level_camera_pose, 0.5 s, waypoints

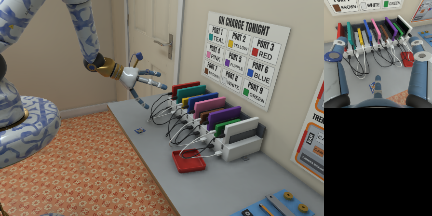R -10 385 868, 88 45 13, -8 42 -91, 142, tips 0 -82 147, 71 41 146, -71 41 147. Base. Camera 1367, 2 47 88, 100 -4 0
R497596467588545513492542409142t500500500i500500500m500500500 B500500500

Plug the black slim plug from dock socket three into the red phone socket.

done
